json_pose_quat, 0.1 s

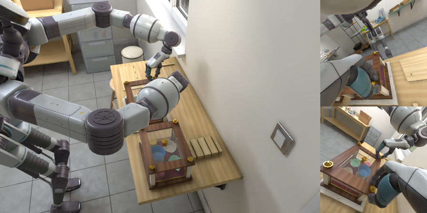R 756 -117 166, 1 -1 -100, 4 100 -1, 28, tips 22 33 153, 33 82 154, 9 82 154. L 749 118 166, 0 -1 -100, 93 36 -1, 15, tips 27 -39 153, 33 -73 153, 7 -77 154. Base. Camera 474 -1040 1067, 19 69 -70, 97 -25 1
{"right": {"position": [0.756, -0.117, 0.166], "rotation": [0.003, 0.022, 1.000, -0.003], "gripper": 0.028, "thumb": [0.022, 0.033, 0.153], "index": [0.033, 0.082, 0.154], "middle": [0.009, 0.082, 0.154]}, "left": {"position": [0.749, 0.118, 0.166], "rotation": [0.001, 0.565, 0.825, -0.005], "gripper": 0.015, "thumb": [0.027, -0.039, 0.153], "index": [0.033, -0.073, 0.153], "middle": [0.007, -0.077, 0.154]}, "base": [0.000, 0.000, 0.000]}

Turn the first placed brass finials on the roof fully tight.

{"right": {"index": [0.033, 0.083, 0.154]}, "left": {"rotation": [0.001, 0.566, 0.824, -0.005], "gripper": 0.018, "thumb": [0.025, -0.037, 0.153], "index": [0.033, -0.075, 0.153], "middle": [0.007, -0.080, 0.154]}}
